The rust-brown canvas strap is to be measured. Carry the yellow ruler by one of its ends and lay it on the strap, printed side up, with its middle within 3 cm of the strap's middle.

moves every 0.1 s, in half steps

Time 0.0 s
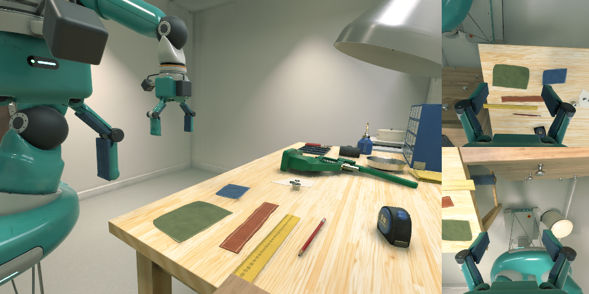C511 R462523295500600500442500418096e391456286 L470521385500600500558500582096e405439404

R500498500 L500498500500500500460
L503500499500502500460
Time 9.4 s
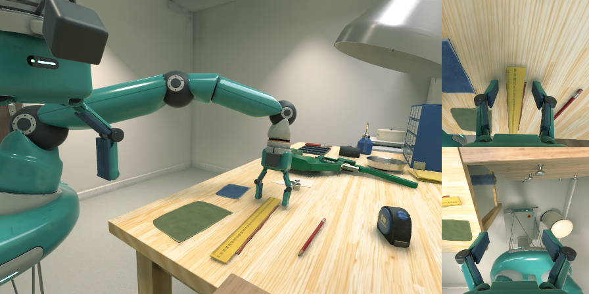C511 R462523295500600500442500418096e391456286 L536565392492599487585500447064e471493395

hold
L500496500
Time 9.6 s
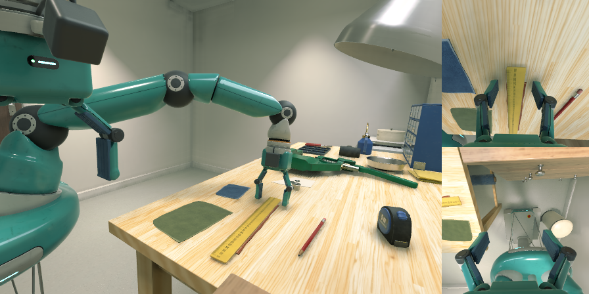C511 R462523295500600500442500418096e391456286 L536565392492599487585500447064e471493395

L500490500
L498480499
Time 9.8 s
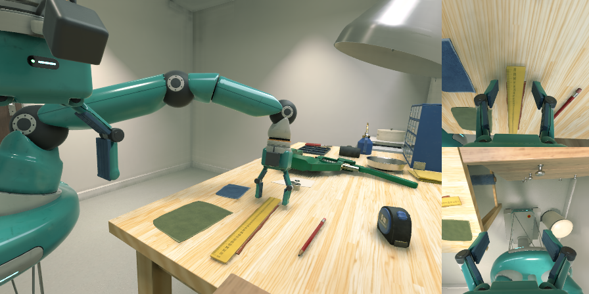C511 R462523295500600500442500418096e391456286 L537564392491599487585500447064e471493395

L496460499
L492444499
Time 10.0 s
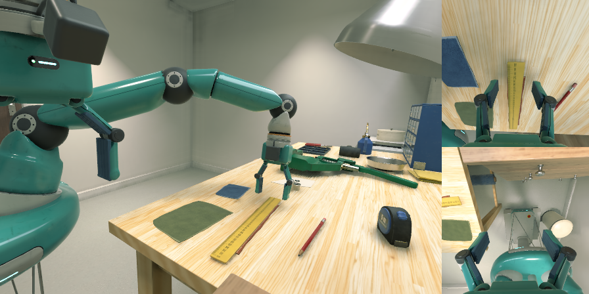C511 R462523295500600500442500418096e391456286 L536559391492599487585500447064e470491395

L484430499
L478422497
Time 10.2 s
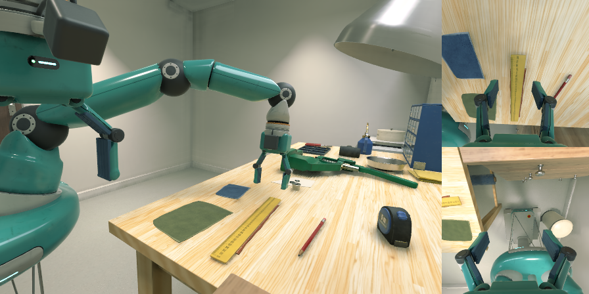C511 R462523295500600500442500418096e391456286 L534551391492599487585500447064e468486395

L479426495
L480438495
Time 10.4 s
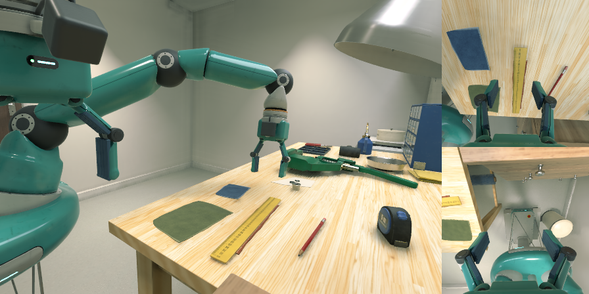C511 R462523295500600500442500418096e391456286 L532543390492599487585500447064e466480395

L486458497
L492474499
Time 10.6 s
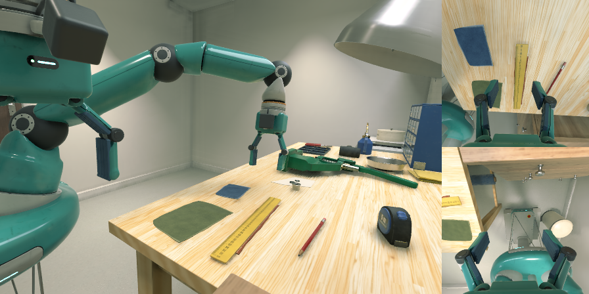C511 R462523295500600500442500418096e391456286 L531540390492599487585500447064e464477395

L496486499
L498494499
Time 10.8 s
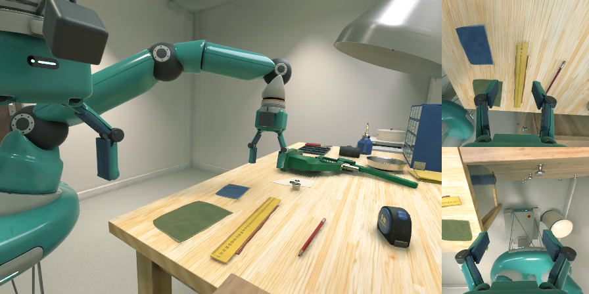C511 R462523295500600500442500418096e391456286 L530539390492599487585500447064e463477395

hold
hold
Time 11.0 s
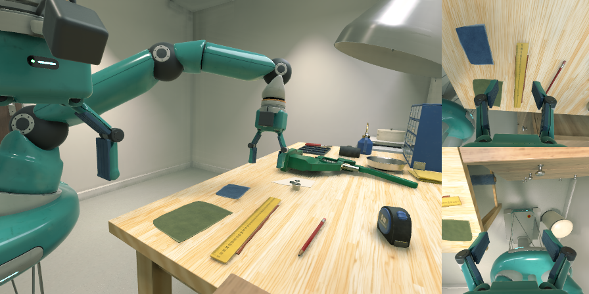C511 R462523295500600500442500418096e391456286 L530539390492599487585500447064e463477395

hold
hold
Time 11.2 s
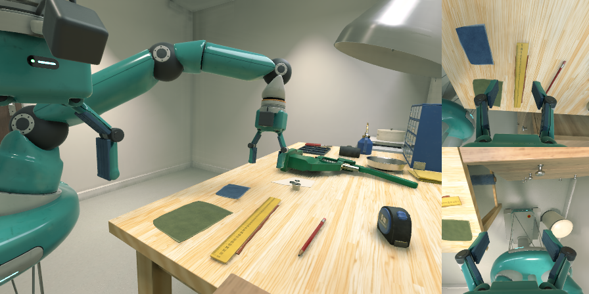C511 R462523295500600500442500418096e391456286 L530539390492599487585500447064e463477395

hold
hold
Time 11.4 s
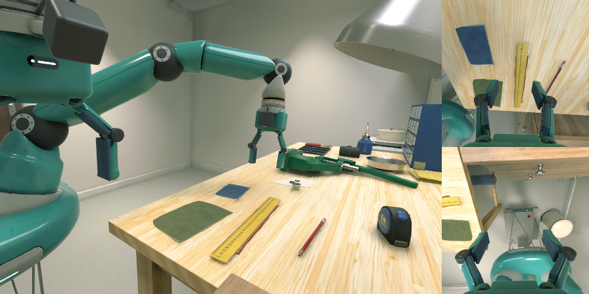C511 R462523295500600500442500418096e391456286 L530539390492599487585500447064e463477395

hold
hold
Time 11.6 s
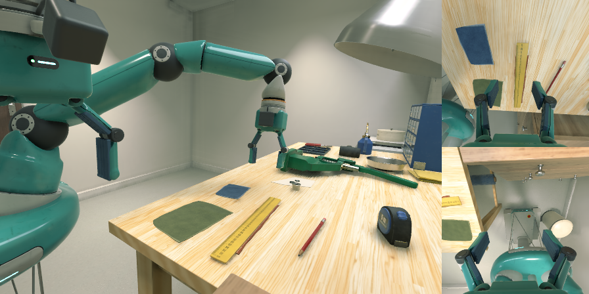C511 R462523295500600500442500418096e391456286 L530539390492599487585500447064e463477395

hold
hold
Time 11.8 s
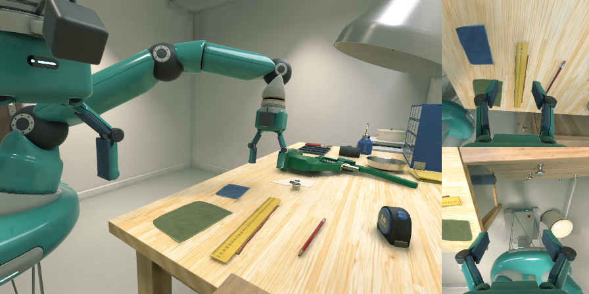C511 R462523295500600500442500418096e391456286 L530539390492599487585500447064e464477395

hold
hold
